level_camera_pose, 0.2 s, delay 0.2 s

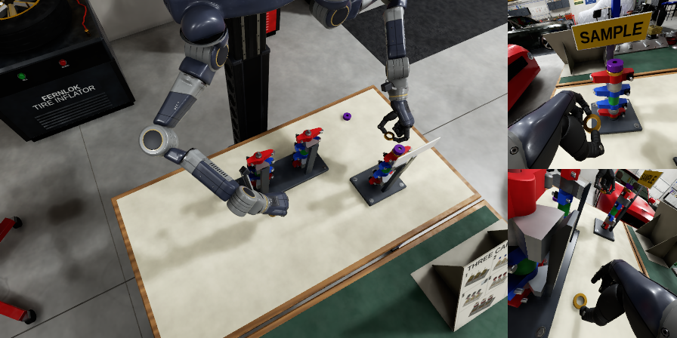R 49 1024 437, -4 99 17, 98 0 21, 33, tips 15 14 124, 15 80 126, 6 44 74, -10 41 66, -21 39 60. L 464 940 660, -33 89 -31, -68 1 74, 19, tips 17 -23 107, 17 -69 108, 6 -45 63, -10 -43 56, -22 -41 51. Base. Camera 1094, -2 87 50, 100 2 0
R512756359496599517598500521033t500500500i500500500m500500500r500500500l500500500 L616735415467589469432501574019t500500500i500500500m500500500r500500500l500500500 B500500500

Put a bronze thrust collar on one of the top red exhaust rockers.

L590723416460589479455500589004t500498499i501504498
